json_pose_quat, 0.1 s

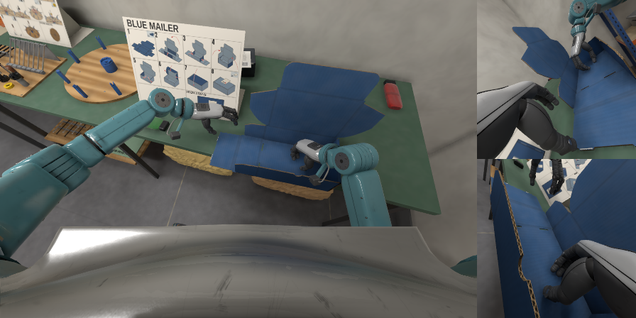R 391 -211 817, -1 -1 -100, 92 39 -2, 28, tips 14 24 124, 21 66 124, 4 68 125. L 511 53 860, 9 -37 -93, -23 90 -38, 71, tips 15 -4 124, 21 -90 125, 4 -90 126. Base. Head 0 63. Camera 121 1 1368, 45 0 -89, 0 -100 0
{"right": {"position": [0.391, -0.211, 0.817], "rotation": [0.004, -0.554, -0.832, 0.007], "gripper": 0.028, "thumb": [0.014, 0.024, 0.124], "index": [0.021, 0.066, 0.124], "middle": [0.004, 0.068, 0.125]}, "left": {"position": [0.511, 0.053, 0.860], "rotation": [0.022, -0.125, 0.973, -0.191], "gripper": 0.071, "thumb": [0.015, -0.004, 0.124], "index": [0.021, -0.090, 0.125], "middle": [0.004, -0.090, 0.126]}, "base": [0.000, 0.000, 0.000], "head": [0.001, 1.100]}

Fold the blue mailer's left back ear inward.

{"right": {"position": [0.388, -0.213, 0.805], "rotation": [0.010, -0.555, -0.832, 0.015], "gripper": 0.023, "thumb": [0.015, 0.032, 0.123], "index": [0.021, 0.065, 0.124], "middle": [0.004, 0.067, 0.125]}, "left": {"position": [0.539, 0.035, 0.843], "rotation": [0.025, -0.133, 0.972, -0.190], "thumb": [0.015, -0.003, 0.125]}, "head": [0.000, 1.099]}
